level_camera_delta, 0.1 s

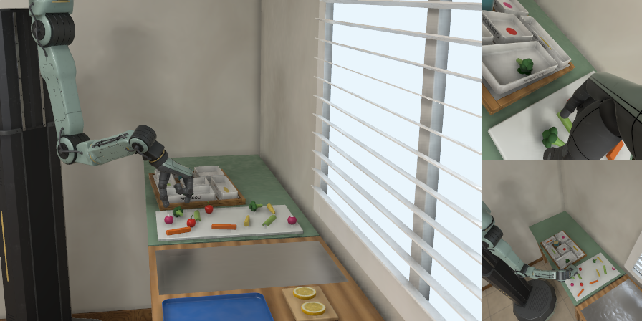R -215 674 2095, 0 100 0, 85 0 53, 36, tips 19 18 149, 19 94 150, 8 52 89, -13 49 80. Base. Camera 743, 0 25 97, 100 0 0

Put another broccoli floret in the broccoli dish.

R501508500500500500497t500503500i500496500m500500500r500500500 B500500500
